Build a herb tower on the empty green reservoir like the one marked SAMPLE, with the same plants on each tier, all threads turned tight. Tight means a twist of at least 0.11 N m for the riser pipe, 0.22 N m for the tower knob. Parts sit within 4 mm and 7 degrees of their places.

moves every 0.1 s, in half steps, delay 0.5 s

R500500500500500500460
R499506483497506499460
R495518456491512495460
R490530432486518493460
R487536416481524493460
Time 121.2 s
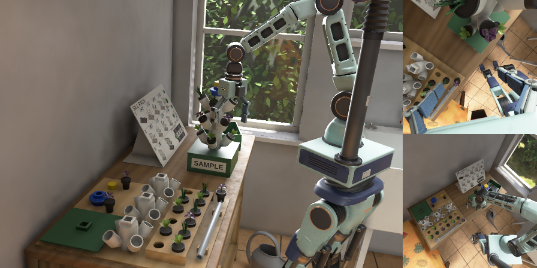C522 R533640618501600500578499563138e607523614

R486538409480528494460
R486538405480528494460
R486538405480528496460
R487538407479528497469
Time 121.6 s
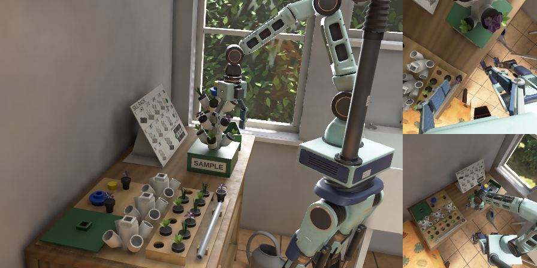C522 R533641614502600497581500559115e605524615

R488538408478528499500
R485538407478528499500
R485538407478528501500
R487540407478528501500
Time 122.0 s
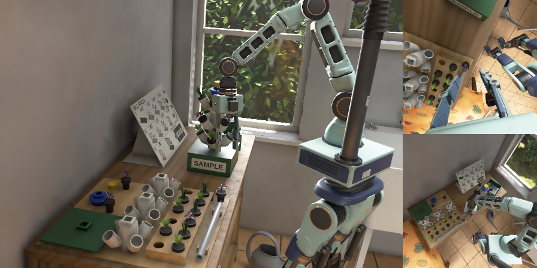C522 R529651592505598481592503540050e595528616

R488542408478528504500
R485542412478528506500
R486546414478528506500
R486548414478528506500
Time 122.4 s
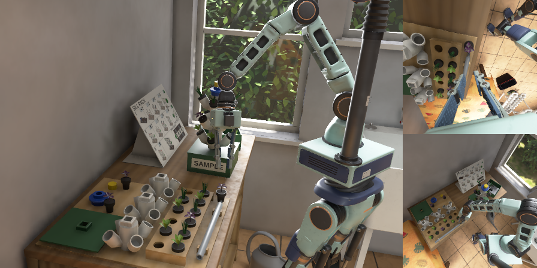C522 R526659571501594465598506519026e587533616

R488546424481524507500
R490538441486520507500
R493524466490514507500
R497510488
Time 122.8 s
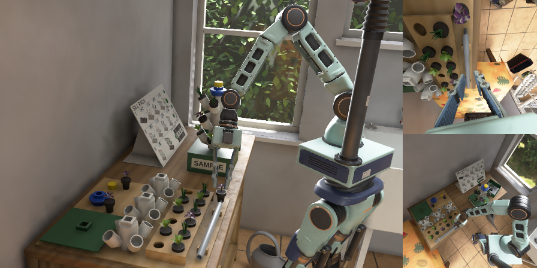C522 R523669551491587452600509497026e578540617

R499500498
R500500500500500500500
hold
hold
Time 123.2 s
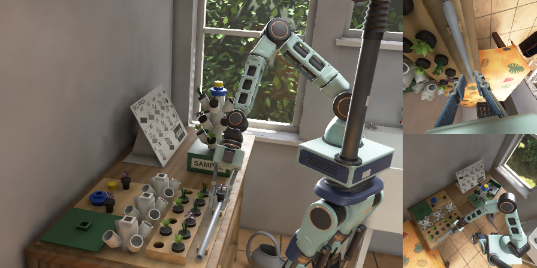C522 R521678536479580444597511479026e567553621

R499502498
R492516488
R487534477
R484546470
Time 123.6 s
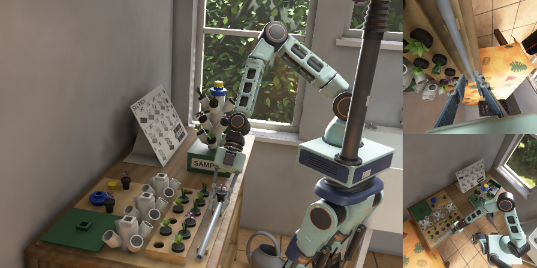C522 R521679535477579444597512477026e565556624

R483548468
R485546467
R487544468
R491534476
R495524485
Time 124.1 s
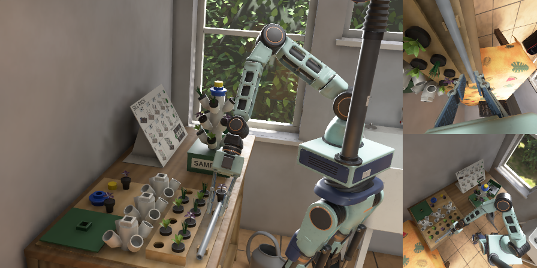C522 R519682533477579444597512477026e562560622

R497512493
hold
hold
R502498499500500500474
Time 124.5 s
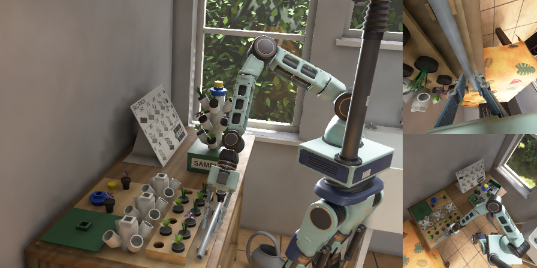C522 R516692526477579444597512477026e555570616

hold
R500500500
hold
hold
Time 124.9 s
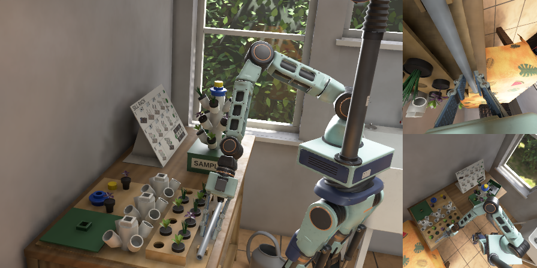C522 R515696523477579444597512477026e554573615

hold
R502470499
R502438499
R501416502501498502500
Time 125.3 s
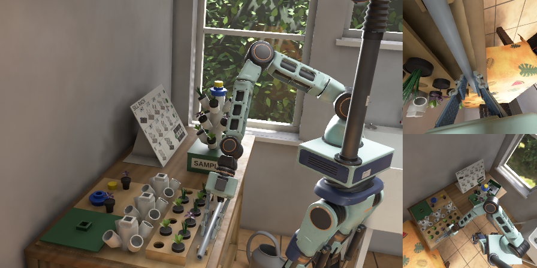C522 R515696523477579444597512477020e554573615

R498412505501496502500
R497404508502490499500
R497400512502486499500e559420483
R498394514502482499500
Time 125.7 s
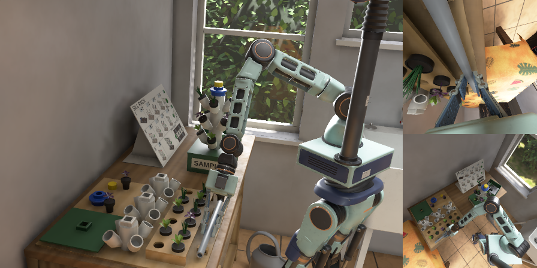C522 R515694523477579443597512477020e554571615

R496392520502480499500
R496388520502478499500
R495390518502478499500
R496392520503478501500
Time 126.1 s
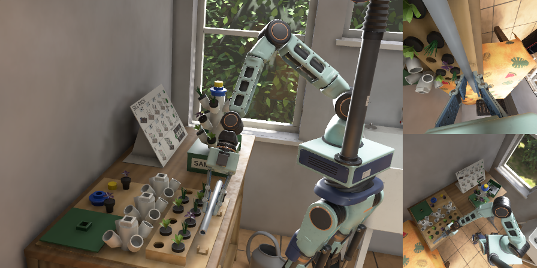C522 R515672525480579443598512482020e564553611

R496392524503478501500
R498390529503476501500
R500394533503476501500
R500396542504474500500
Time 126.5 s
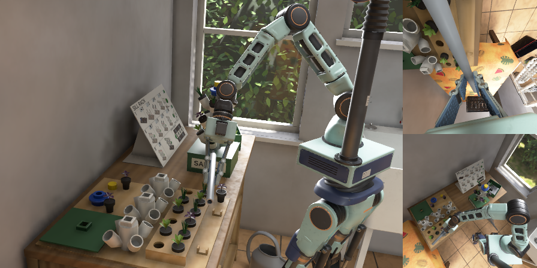C522 R514651528487580442599512495020e578539609

R504400551507474501500
R504406560510474502500
R507412567510474502500
R509422575512472503500
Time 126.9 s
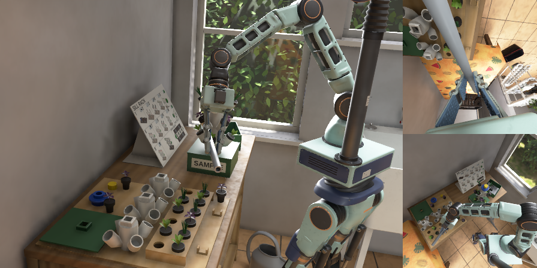C522 R514627534496582443598513512020e587532609

R511428585513472505500
R513436593514474507500
R516446599517474508500e512496516
R516456605518474509500
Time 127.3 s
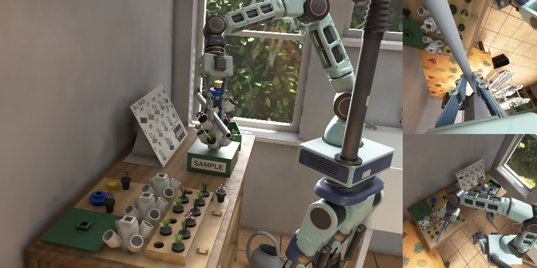C522 R515603546507585448593513533020e593529609

R517466607516476510500
R520476608516478510500
R521482610519478511500
R521488614518478514500
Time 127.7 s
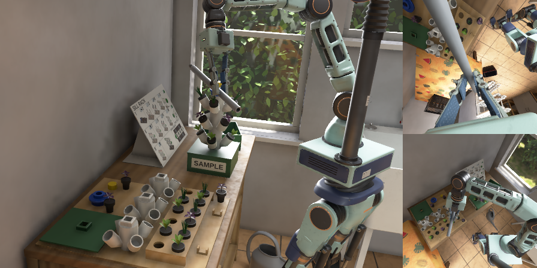C522 R519588565512591459585512552020e596527611

R520492612518480514500
R522494611518480514500
R522494613516480515500
R522494613514482516500
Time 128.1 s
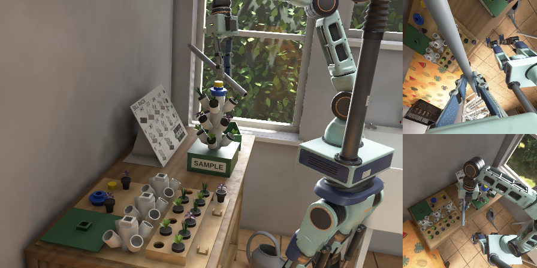C522 R523581588510596473573511567020e601525614

R522494611514482516500
R521494610515482517500
R523494611515480517500
R522496609513482518500
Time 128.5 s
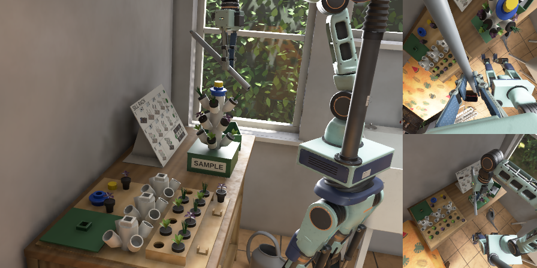C522 R528579612503599485561510579020e611522614

R522500611513482518500
R522506611512482521500
R521512610513482523500
R522520607513482523500
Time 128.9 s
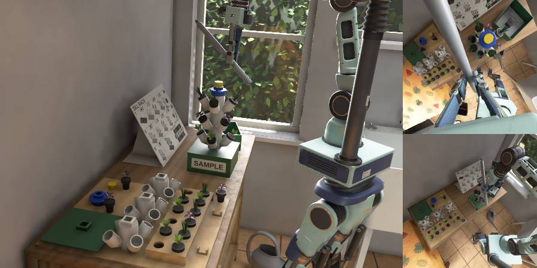C522 R532578637492600494548509587020e619519612

R522528603511482524500
R519540602510484526500
R520550599510484526500
R518562591509484529500
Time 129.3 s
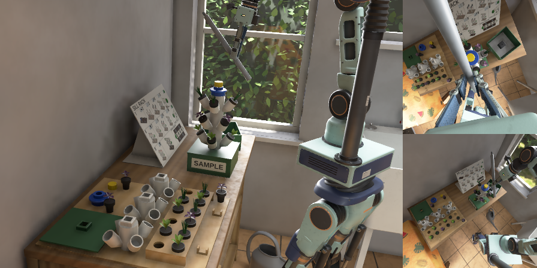C522 R537579661478597500534507594020e625518611

R515570584507486530500
R513580575507490530500
R512588567506490528500
R511592557506492526500
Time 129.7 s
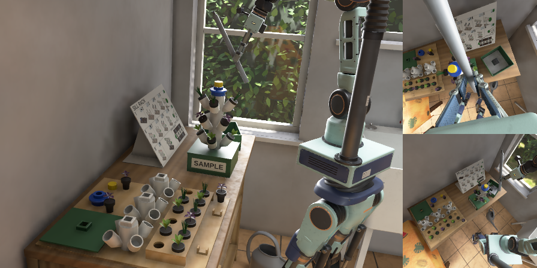C522 R542586683460591503520505598020e627518614

R510600549506492526500e524534588
R506602541504494527500e532544596
R505604533504494527500
R503606525503494525500
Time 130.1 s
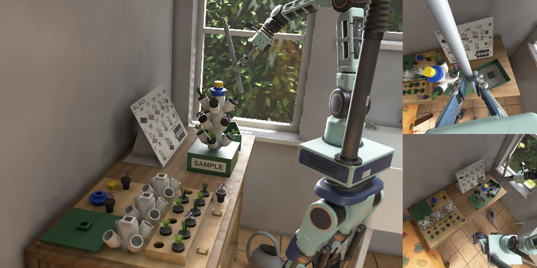C522 R545602701440580503509504599020e628521624

R501604522502496523500
R500590518501496522500
R500570513501498517500
R500538504
